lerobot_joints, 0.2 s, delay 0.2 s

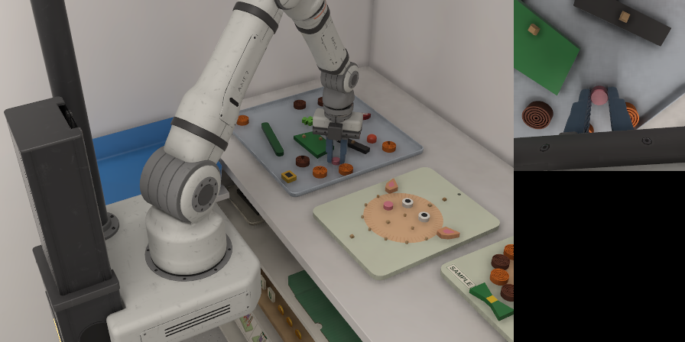R joints -25 39 108 0 32 -23, 527 214 861, 0 0 -100, 75 -67 0, 20. Torso joints 521. Base. Camera -240 -937 1808, 35 73 -58, 89 -45 -3
{"j1.pos": -24.7, "j2.pos": 39.4, "j3.pos": 108.3, "j4.pos": -0.3, "j5.pos": 32.2, "j6.pos": -23.2, "grip.pos": 18, "t1.pos": 521.1, "forward.pos": 0.0, "left.pos": 0.0, "turn_left.pos": 0.0}

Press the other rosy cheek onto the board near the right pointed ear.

{"j1.pos": -24.4, "j2.pos": 36.8, "j3.pos": 108.5, "j4.pos": -0.3, "j5.pos": 34.5, "j6.pos": -23.5, "grip.pos": 0, "t1.pos": 521.1, "forward.pos": -0.1, "left.pos": 0.0, "turn_left.pos": 0.0}
